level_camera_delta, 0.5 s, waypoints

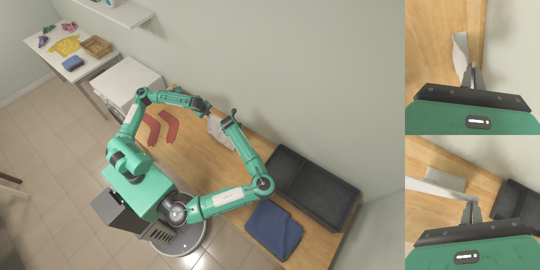R 131 1041 677, 29 89 34, 95 -25 -16, 4. L -45 1038 828, 30 89 33, 71 -45 55, 7. Base. Camera 1415, -7 84 53, 100 8 0

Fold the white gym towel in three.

R461566454496496500497 L460567456497501503497 B500500500
